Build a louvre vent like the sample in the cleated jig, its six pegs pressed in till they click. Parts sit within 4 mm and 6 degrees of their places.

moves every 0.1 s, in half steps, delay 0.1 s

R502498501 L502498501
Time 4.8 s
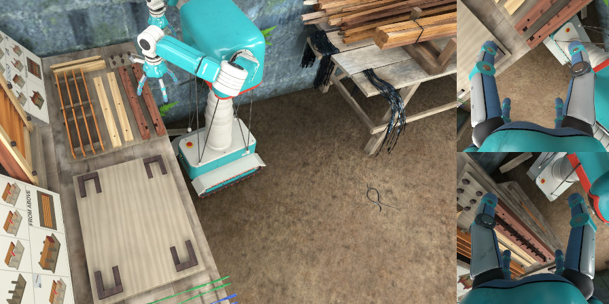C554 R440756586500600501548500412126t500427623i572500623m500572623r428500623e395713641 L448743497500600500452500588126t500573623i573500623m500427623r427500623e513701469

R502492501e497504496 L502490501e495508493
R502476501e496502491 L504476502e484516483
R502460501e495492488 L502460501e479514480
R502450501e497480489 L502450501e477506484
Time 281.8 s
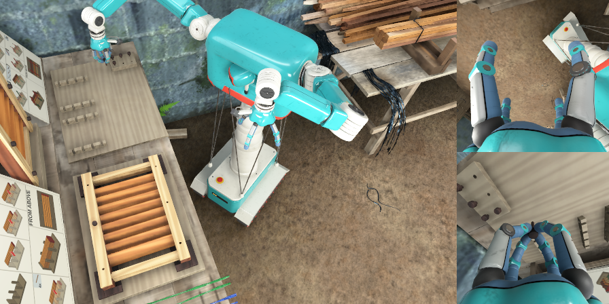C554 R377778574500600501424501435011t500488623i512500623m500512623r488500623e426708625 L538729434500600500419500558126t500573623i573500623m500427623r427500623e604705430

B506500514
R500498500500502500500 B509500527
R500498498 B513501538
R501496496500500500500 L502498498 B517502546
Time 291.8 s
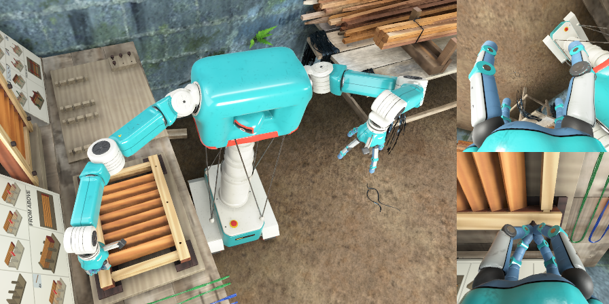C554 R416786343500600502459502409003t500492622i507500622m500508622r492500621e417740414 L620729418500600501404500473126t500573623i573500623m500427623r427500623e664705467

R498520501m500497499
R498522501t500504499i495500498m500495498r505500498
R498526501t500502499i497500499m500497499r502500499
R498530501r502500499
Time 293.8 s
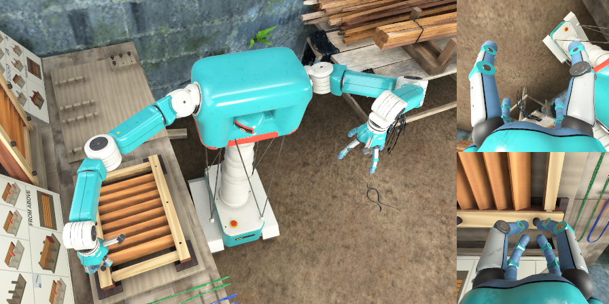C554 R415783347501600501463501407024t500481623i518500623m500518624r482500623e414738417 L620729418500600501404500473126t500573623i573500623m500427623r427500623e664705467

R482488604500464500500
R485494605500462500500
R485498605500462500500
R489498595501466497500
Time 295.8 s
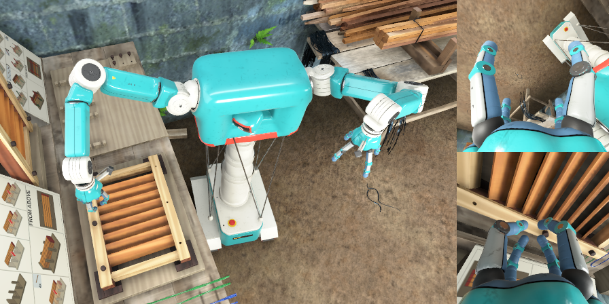C554 R401781397501600501503501400025t500481623i519500623m500519624r481500623e401700462 L614729413500600500402500480126t500573623i573500623m500427623r427500623e662705460

R498498501 L499498498 B495496441
R498498504 B494495435
B493493429
L500498500 B493491421
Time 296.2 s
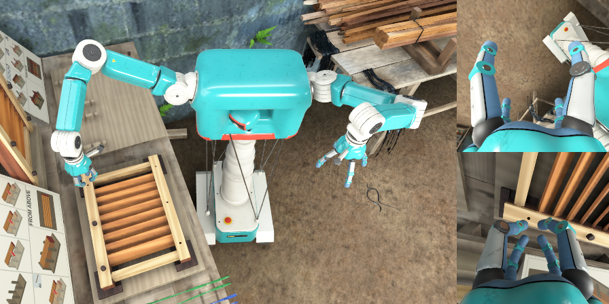C554 R387781423501600501487501401025t500481623i519500623m500519624r481500623e398700485 L599729404500600501400500496126t500573623i573500623m500427623r427500623e655705443

B493490415
R499498501 L497498500 B493488411
B494486407
B494484403
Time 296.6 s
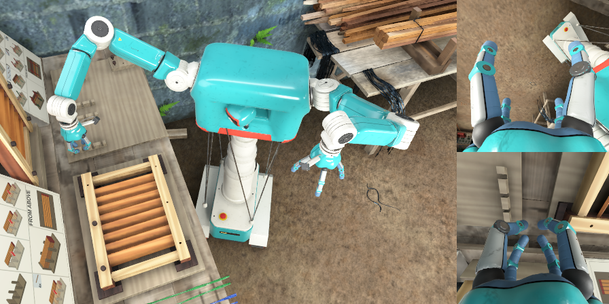C554 R375781460501600500466501406025t500481623i519500623m500519624r481500623e399700517 L579729396500600500402500518126t500573623i573500623m500427623r427500623e642705423

B495482405
R500500500 B496480406
B496478410
B495475418
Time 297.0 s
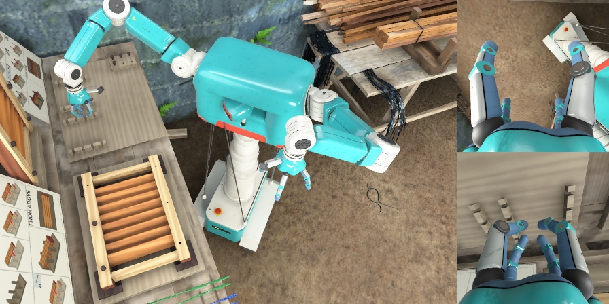C554 R371781503501600500444501417025t500481623i519500623m500519624r481500623e408700552 L552729391500600500409500541126t500573623i573500623m500427623r427500623e620705401

R500496500 B495473424
B496471429
B496469435
B496467447
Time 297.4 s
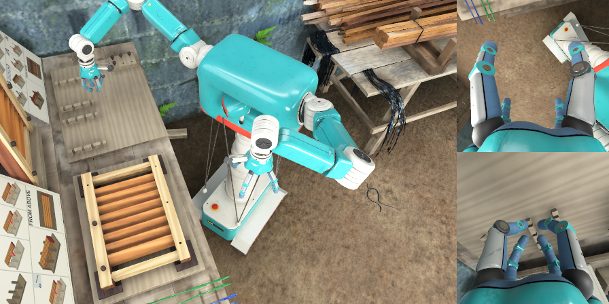C554 R375781537501600500428501431025t500481623i519500623m500519624r481500623e422700579 L530729391500600500419500559126t500573623i573500623m500427623r427500623e598705387

R500498498 B496466457
R500498498 B497464465
L500498500 B497463475
B498462488
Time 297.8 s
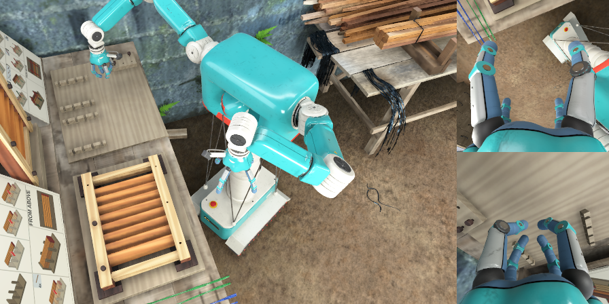C554 R380781556501600500420501440025t500481623i519500623m500519624r481500623e434700594 L517729393500600500427500568126t500573623i573500623m500427623r427500623e582705380

R502496498
hold
L504496502
R500496500
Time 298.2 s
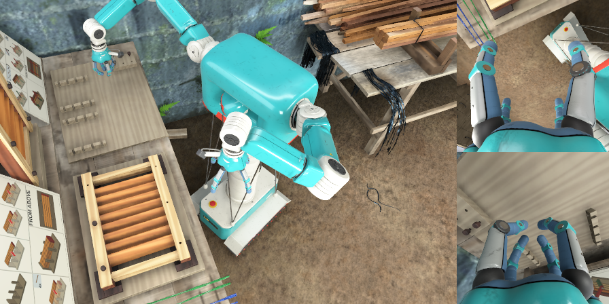C554 R381781558501600500419501441025t500481623i519500623m500519624r481500623e436700597 L515729392501600500428500569126t500573623i573500623m500427623r427500623e579705378

hold
hold
L500498502
hold
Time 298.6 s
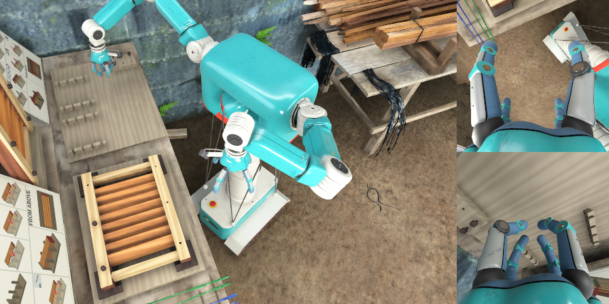C554 R380781557501600500420501440025t500481623i519500623m500519624r481500623e435700596 L516729393500600500427500569126t500573623i573500623m500427623r427500623e580705379

hold
hold
R499500524500492500500 B500500500
R498504552500480500500
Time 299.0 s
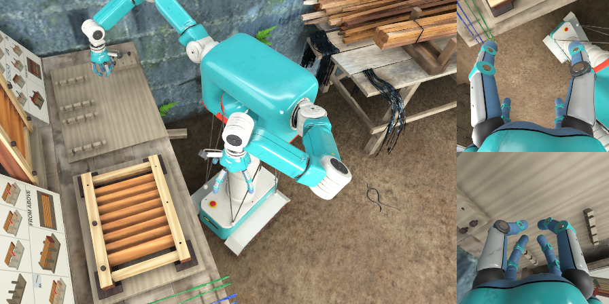C554 R380781557501600500420501440025t500481623i519500623m500519624r481500623e435700596 L516729392500600500427500569126t500573623i573500623m500427623r427500623e580705379

R495508580500468502500
R500510614500460502500 L500496504
R502510632500456502500
R496512624500454502500
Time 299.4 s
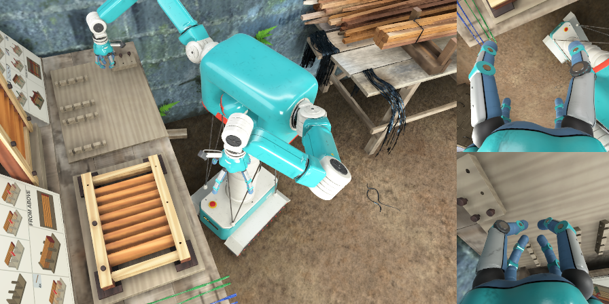C554 R380783576500600500437500422025t500481623i519500623m500519624r481500623e439695596 L516729392500600500427500569126t500573623i573500623m500427623r427500623e580705379

R493514602500458500500 L500500498
R496516580502466500500
R501522548502480500500
R502526516 L504498500
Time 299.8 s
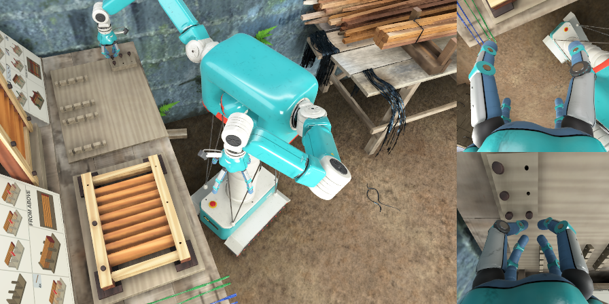C554 R379787597500600500460500408025t500481623i519500623m500519624r481500623e442696599 L516729392501600500427500569126t500573623i573500623m500427623r427500623e580705379

R500516500500498500500
hold
R500498500 L502496502
hold
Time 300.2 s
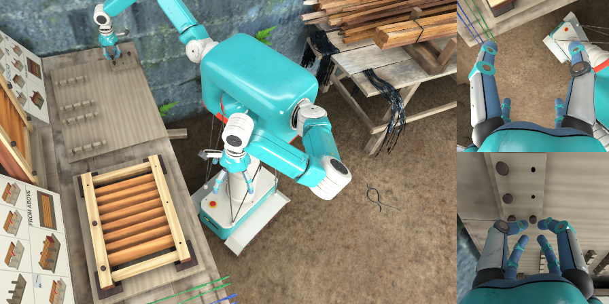C554 R379790598500600500462500408025t500481623i519500623m500519624r481500623e440698599 L516729392500600500427500569126t500573623i573500623m500427623r427500623e580705379

hold
hold
hold
R502512500
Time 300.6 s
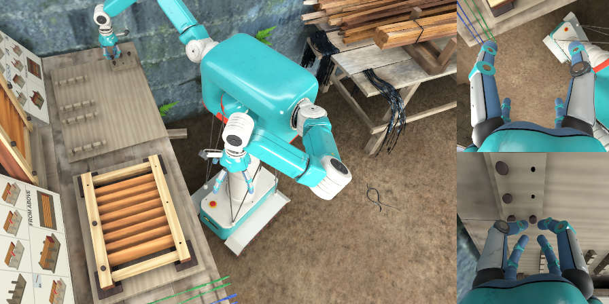C554 R379790597500600500462500408025t500481623i519500623m500519624r481500623e440698599 L516729392500600500427500569126t500573623i573500623m500427623r427500623e580705379

R502526500502500500500
R502536500
R500538500
R502534500
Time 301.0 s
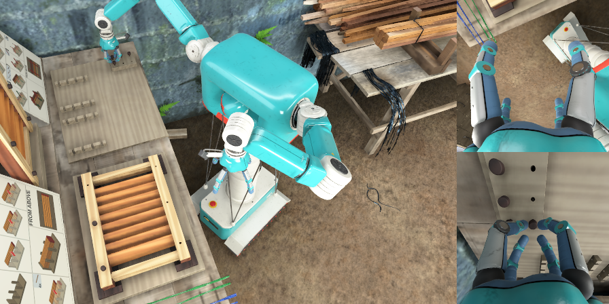C554 R379796597500600501462501408025t500481623i519500623m500519624r481500623e439700599 L516729392500600500427500569126t500573623i573500623m500427623r427500623e580705379

R500522502
R502510500
hold
hold
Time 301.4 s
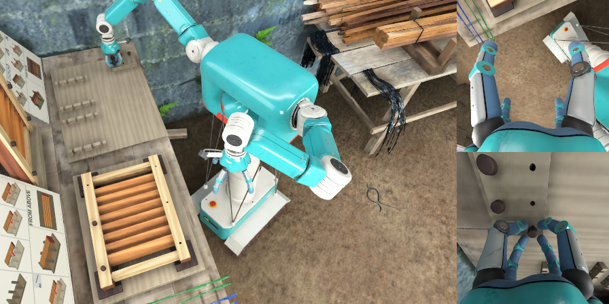C554 R379801597500600501462501408025t500481623i519500623m500519624r481500623e437703599 L516729392500600500427500569126t500573623i573500623m500427623r427500623e580705379

R500498502
Rt500504500i496500500m500495500r505500500
Rt500505500i495500500m500494500r506500500
Rt500505500i495500500m500494499
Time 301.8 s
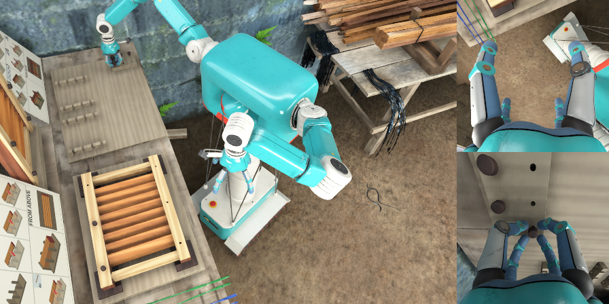C554 R379801597500600501462501408022t500483623i518500623m500518624r482500624e437703599 L516729392500600500427500569126t500573623i573500623m500427623r427500623e580705379

Rt500505500i494500500m500493499r506500499
Rt500505500i494500500m500494500r506500500
Rt500501500i494500500m500499500r506500500
Rt500503498i495500497m500495497r504500497
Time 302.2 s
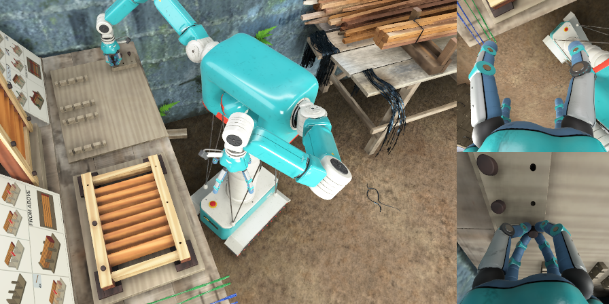C554 R379801597500600501462501408013t500487624i513500624m500513624r487500624e437703599 L516729392500600500427500569126t500573623i573500623m500427623r427500623e580705379

Rt500506496i490500494m500490494r509500494
Rt500510494i486500491m500485491r514500491
Rt500509495m500486492
Rm500487493r513500493
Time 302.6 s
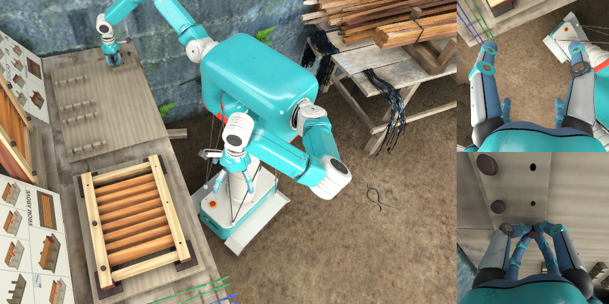C554 R379801597500600501462501408011t500488623i512500623m500512623r488500623e437703599 L516729392500600500427500569126t500573623i573500623m500427623r427500623e580705379

Rt500508496
hold
hold
R500476500
R500450500
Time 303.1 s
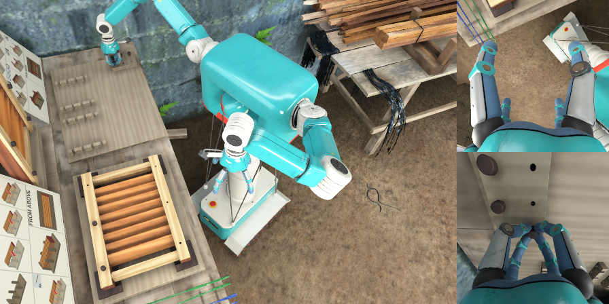C554 R379801597500600501462501408011t500488623i512500623m500512623r488500623e437703599 L516729392500600500427500569126t500573623i573500623m500427623r427500623e580705379

R502420498
R502404492
R501412464500502500500
R502434432500504500500
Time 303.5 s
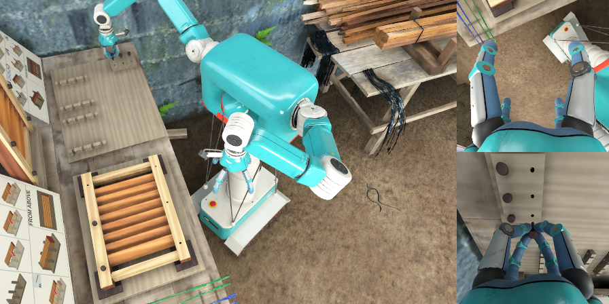C554 R379786597500600501462501408011t500488623i512500623m500512623r488500623e442696599 L516729392500600500427500569126t500573623i573500623m500427623r427500623e580705379

R501464406500506500500
R499486392500506500500
R499498388500506498500
R501500388500506498500e464528489
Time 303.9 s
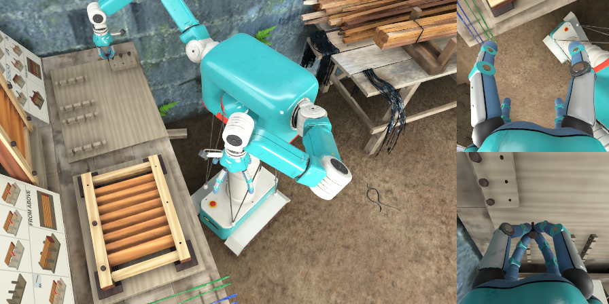C554 R379777578500600501458501409011t500488623i512500623m500512623r488500623e442694597 L516729392500600500427500569126t500573623i573500623m500427623r427500623e580705379

R501498386498506500500
R501498386
R501498386498504500500
R499498390498506500500
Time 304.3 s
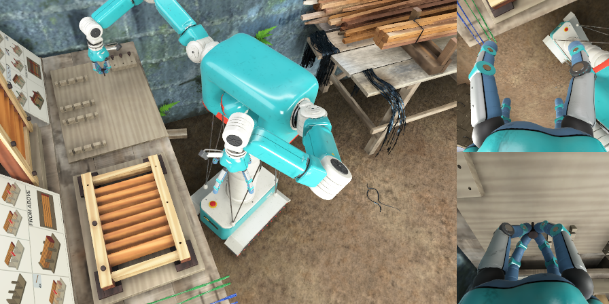C554 R379778553500600501455501411011t500488623i512500623m500512623r488500623e433704596 L516729392500600500427500569126t500573623i573500623m500427623r427500623e580705379

R499496402500506500500
R500496420500506500500
R502498444
R501498466
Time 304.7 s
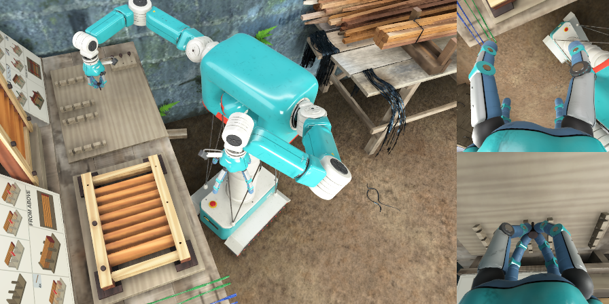C554 R379777532500600501452501412011t500488623i512500623m500512623r488500623e421726591 L516729392500600500427500569126t500573623i573500623m500427623r427500623e580705379

R500498486
hold
R502498500
hold
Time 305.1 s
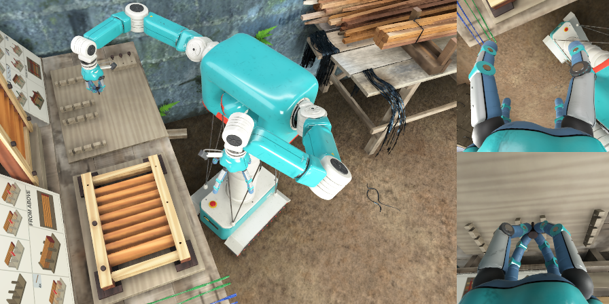C554 R379778527500600501451501413011t500488623i512500623m500512623r488500623e418730587 L516729392500600500427500569126t500573623i573500623m500427623r427500623e580705379

B500500501
B502500511
B504500528
R500498498 L502498500 B506500546
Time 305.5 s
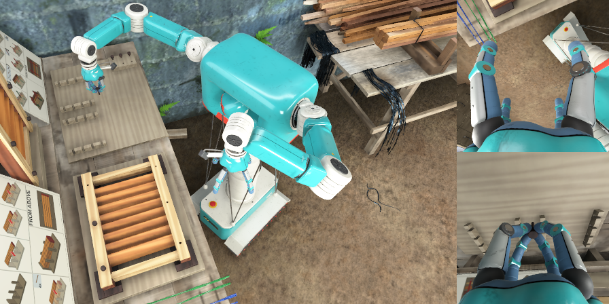C554 R378778526500600501452501412011t500488623i512500623m500512623r488500623e417730586 L516729392500600500427500568126t500573623i573500623m500427623r427500623e581705379

L504498498 B508501556
R500498498 B509503558
B508504552
B506506534
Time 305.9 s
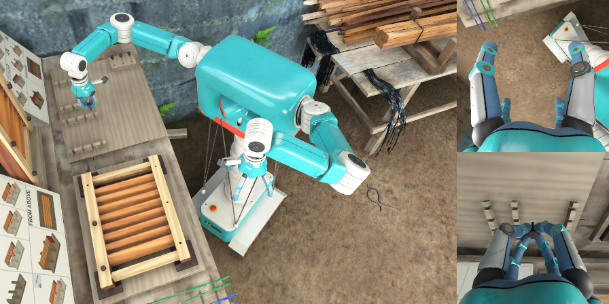C554 R374778500500600501465501406011t500488623i512500623m500512623r488500623e404730565 L531729387500600500418500557126t500573623i573500623m500427623r427500623e596705384

B503508512
R499498506 L497498503
L501496506
R501496502
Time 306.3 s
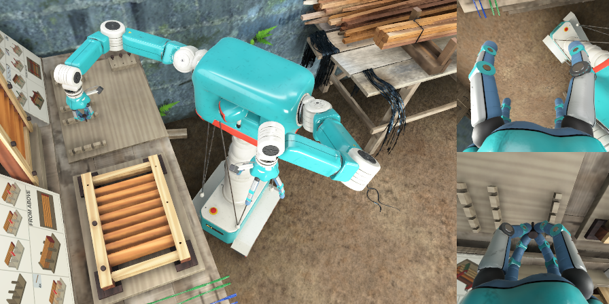C554 R373778489500600501471501404011t500488623i512500623m500512623r488500623e399730556 L536729386500600500415500552126t500573623i573500623m500427623r427500623e602705387

hold
hold
R502498499 B500500500
R505498481
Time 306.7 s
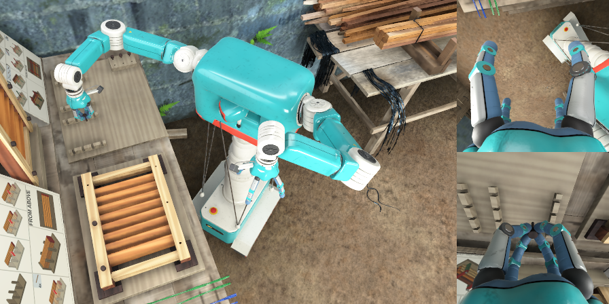C554 R374778489500600501471501404011t500488623i512500623m500512623r488500623e399730556 L536729387500600500415500552126t500573623i573500623m500427623r427500623e602705387

R510498459500502500500
R513500431500504500500
R518502410498506500500
R521500398498506501500
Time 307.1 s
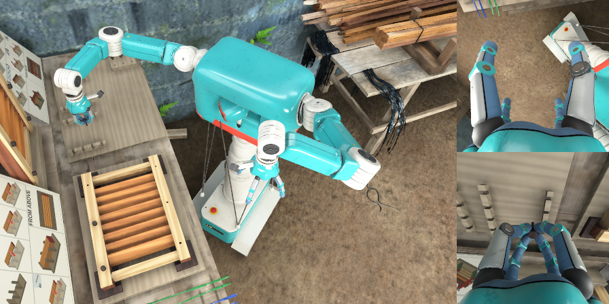C554 R375778481500600501469501405011t500488623i512500623m500512623r488500623e397735549 L537729387500600500415500552126t500573623i573500623m500427623r427500623e602705387

R522500396500504502500
R522500394500504502500e500504399
R522500396498506500500e507496405
R521498398498506501500
